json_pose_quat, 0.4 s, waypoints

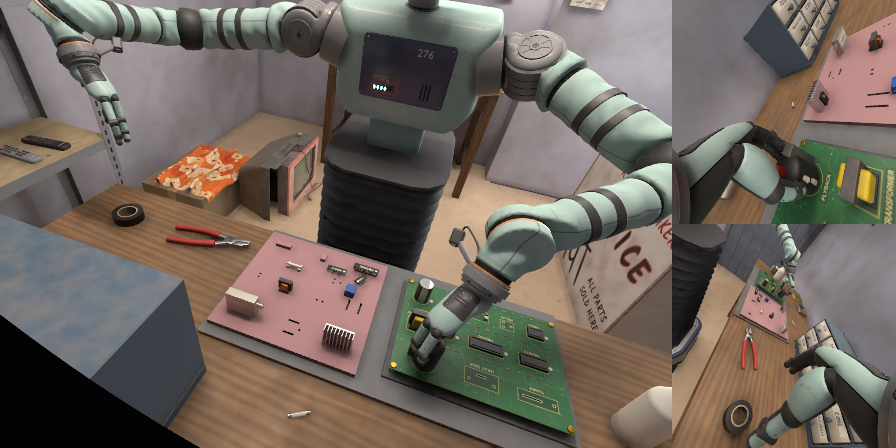R 399 -500 201, -1 0 -100, 51 86 0, 81, tips 13 -10 103, 18 89 104, 3 90 105. L 547 174 72, 0 0 -100, -86 51 0, 33, tips 12 -15 105, 20 -60 105, 5 -60 106. Camera 888 86 525, -76 -18 -62, -32 94 11
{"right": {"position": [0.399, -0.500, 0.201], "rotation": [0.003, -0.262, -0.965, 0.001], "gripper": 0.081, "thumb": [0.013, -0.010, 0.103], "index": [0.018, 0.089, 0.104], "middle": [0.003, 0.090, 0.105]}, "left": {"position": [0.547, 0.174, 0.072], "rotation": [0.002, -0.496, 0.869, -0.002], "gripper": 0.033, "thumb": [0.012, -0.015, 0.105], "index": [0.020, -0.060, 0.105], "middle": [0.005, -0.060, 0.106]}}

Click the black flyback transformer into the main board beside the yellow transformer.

{"right": {"position": [0.399, -0.500, 0.202], "rotation": [0.000, -0.266, -0.964, 0.000]}, "left": {"position": [0.547, 0.174, 0.060], "rotation": [-0.001, -0.499, 0.866, 0.000], "gripper": 0.016, "thumb": [0.015, -0.050, 0.092], "index": [0.018, -0.041, 0.101], "middle": [0.004, -0.042, 0.099]}}
